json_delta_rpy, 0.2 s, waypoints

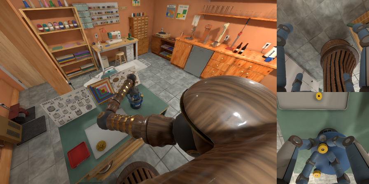R 662 -383 1009, 0 0 -100, 74 -67 0, 37, tips 0 -28 179, 28 0 179, 0 28 179, -28 0 179. L 50 563 866, 0 0 -100, 97 23 0, 195, tips 0 110 179, 110 0 179, 0 -110 179, -110 0 179. Base. Head -36 46. Camera 98 -46 1791, 56 -41 -72, -59 -81 0

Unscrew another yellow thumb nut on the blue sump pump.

{"right": {"position": {"x": -0.9, "y": 0.0, "z": 0.5}, "rotation": {"roll": -0.1, "pitch": 0.0, "yaw": -25.0}, "thumb": {"thumb_x": 0.0, "thumb_y": -0.2, "thumb_z": 0.1}, "index": {"index_x": 0.3, "index_y": 0.1, "index_z": 0.2}, "middle": {"middle_x": 0.0, "middle_y": -0.2, "middle_z": -0.1}, "ring": {"ring_x": -0.7, "ring_y": 0.0, "ring_z": -0.1}}, "left": {"position": {"x": -0.1, "y": 0.0, "z": 0.2}}}
